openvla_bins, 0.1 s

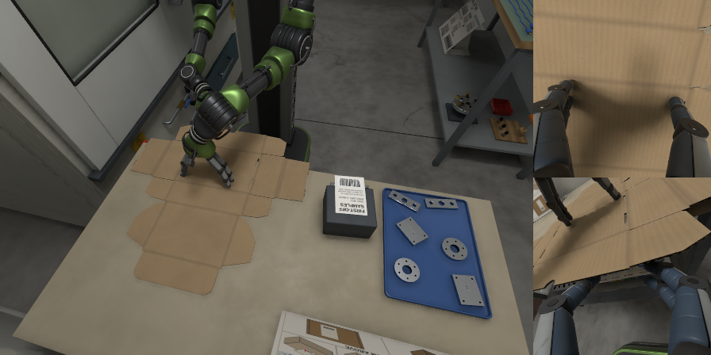R -210 -156 962, 2 100 -8, -91 6 40, 60, tips 0 -39 146, 12 38 147, -12 38 147. L -184 -3 814, 1 74 68, -97 -16 18, 126, tips 0 76 145, 12 -74 147, -12 -76 146. Base. Camera 1472, -4 -58 -82

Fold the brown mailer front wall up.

128 124 121 136 133 125 122 128 128 128 128 128 128 128 128 128 128 128 128 128 128 128 254 128 128 128 128 128 128 128 128 128 128 128 128
